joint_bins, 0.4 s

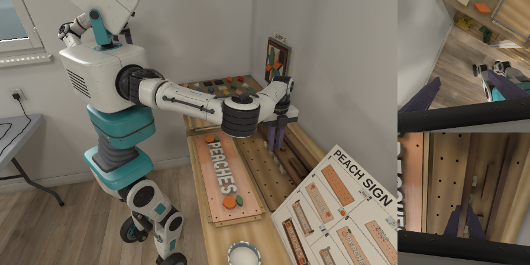R joints 74 81 -82 96 -94 82 -40, 411 -494 62, 1 -1 -100, 81 -59 2, 19. L joints 143 77 -104 122 -58 115 -129, 289 340 321, 0 0 -100, 0 -100 0, 128. Torso joints 381. Base. Camera -260 -826 635, 54 63 -56, 72 -69 -8

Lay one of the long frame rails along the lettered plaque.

117 165 127 207 122 118 172 17 128 128 128 128 128 128 128 255 128 128 128 128
